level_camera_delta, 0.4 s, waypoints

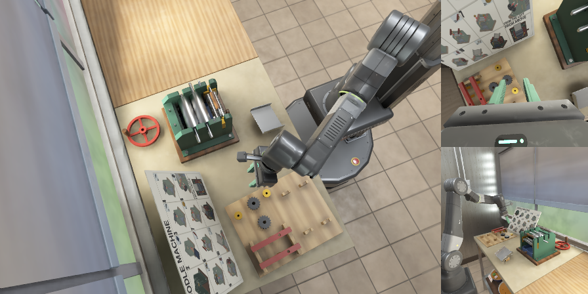R 70 941 210, -31 95 -11, -8 9 99, 38. Base. Camera 1144, -3 95 31, 100 3 0

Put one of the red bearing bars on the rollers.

R566567378507466507500
